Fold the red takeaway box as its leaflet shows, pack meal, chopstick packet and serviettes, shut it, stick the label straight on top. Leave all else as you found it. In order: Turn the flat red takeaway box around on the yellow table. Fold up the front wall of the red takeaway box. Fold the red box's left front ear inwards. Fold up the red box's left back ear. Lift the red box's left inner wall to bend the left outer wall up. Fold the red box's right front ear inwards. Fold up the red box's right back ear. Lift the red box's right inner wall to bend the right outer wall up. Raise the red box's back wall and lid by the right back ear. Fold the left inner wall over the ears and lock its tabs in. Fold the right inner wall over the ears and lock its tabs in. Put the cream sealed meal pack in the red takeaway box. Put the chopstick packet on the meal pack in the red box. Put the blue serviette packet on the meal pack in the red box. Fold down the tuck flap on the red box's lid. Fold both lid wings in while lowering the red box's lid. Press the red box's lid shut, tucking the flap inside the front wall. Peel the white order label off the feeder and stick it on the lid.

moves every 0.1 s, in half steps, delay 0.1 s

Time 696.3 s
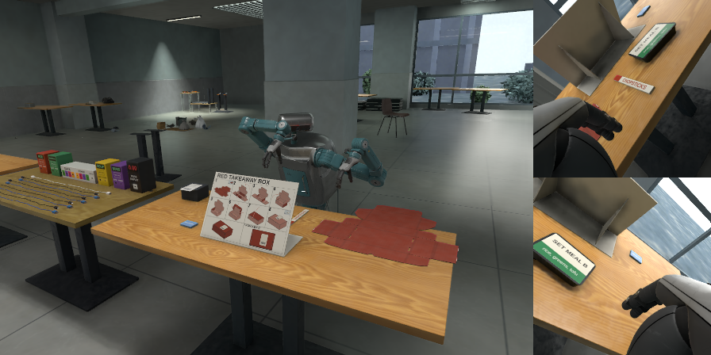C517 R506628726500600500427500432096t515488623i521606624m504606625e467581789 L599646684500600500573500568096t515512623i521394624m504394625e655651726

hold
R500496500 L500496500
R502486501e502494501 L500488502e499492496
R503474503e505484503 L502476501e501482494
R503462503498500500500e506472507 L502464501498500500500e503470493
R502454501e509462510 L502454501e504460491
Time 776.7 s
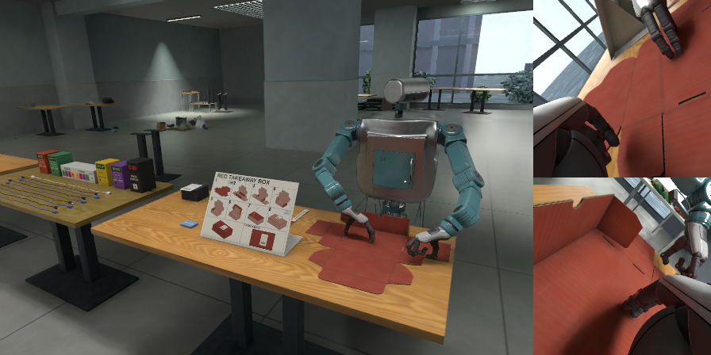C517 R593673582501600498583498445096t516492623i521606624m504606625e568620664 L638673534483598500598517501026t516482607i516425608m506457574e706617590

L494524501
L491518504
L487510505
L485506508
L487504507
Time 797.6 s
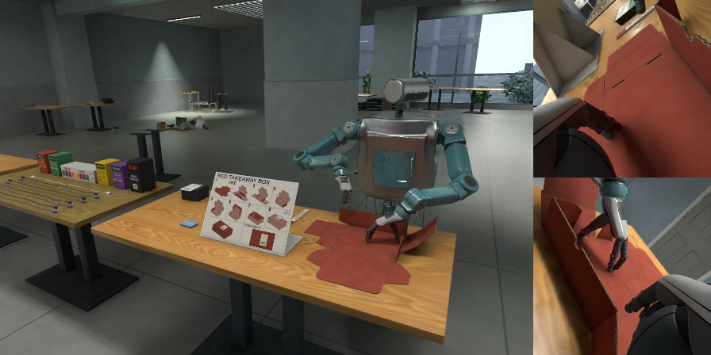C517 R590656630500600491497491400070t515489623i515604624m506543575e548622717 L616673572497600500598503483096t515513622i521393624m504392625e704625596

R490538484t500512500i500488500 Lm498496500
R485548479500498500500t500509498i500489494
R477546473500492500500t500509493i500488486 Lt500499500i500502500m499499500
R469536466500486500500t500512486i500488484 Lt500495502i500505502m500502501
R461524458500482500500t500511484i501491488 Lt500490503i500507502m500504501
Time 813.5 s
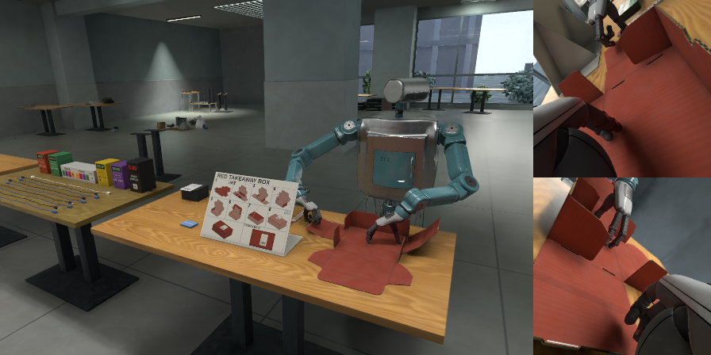C517 R548673613511598482551479417024t518520606i516575608m506543574e544616707 L616673571497600499599503484096t514514622i521394624m503395624e705625595

R498520500495496497500
R498512500
R500506498500498500500
hold
hold
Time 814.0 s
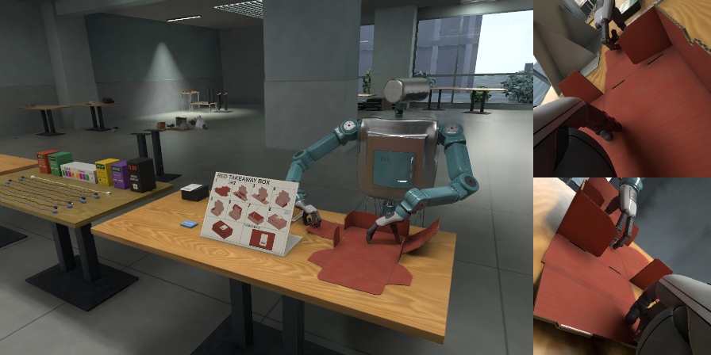C517 R548676613513597479553475419025t516519606i516575608m506543574e546619706 L616673571497600499599502484096t514514622i521394624m503395624e704625596

R502506500500500498500t500502500i500497500
R504504499t501505500i501495500
R508502500497498497500t501505500i501495500
R510498500493496496500i501495500
R508490500490494492500i500495500
R506482501487492489500i500495500
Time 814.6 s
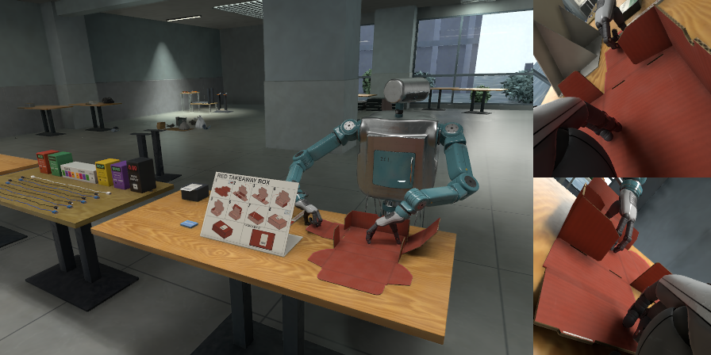C517 R550676613515596477554472420018t517523606i517569608m506543574e546619707 L616673571497600499599503484096t514514622i521394624m503395624e704625596

R510474498485490487500t500503500i500495500
R514472497485490487500t500504500i500495500
R513474495485490489500t501504500i501495500
R513476493487492491500t500499500i501495500
R515478492492492494500i501495500e497496497
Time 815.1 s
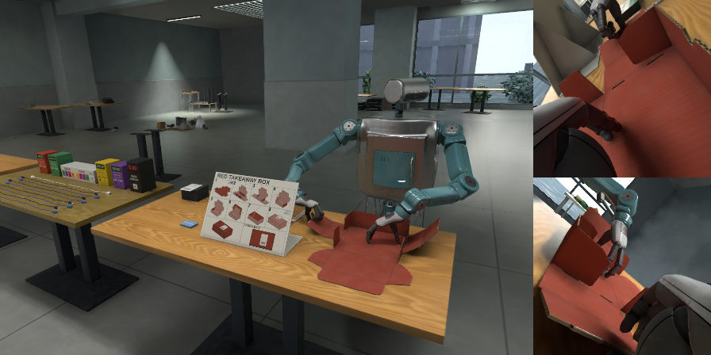C517 R553669613527590466557457430011t517527607i518562608m506543574e547621708 L616673571497600499599502484096t514514622i521394624m503395624e704625596

R515478492497494495500i501495500
R513480493497496497500i500495500
R512480491497496497500i500495500
R510484491497496497500t500501500i500499500
R508486492t501505498i501497497m500500499
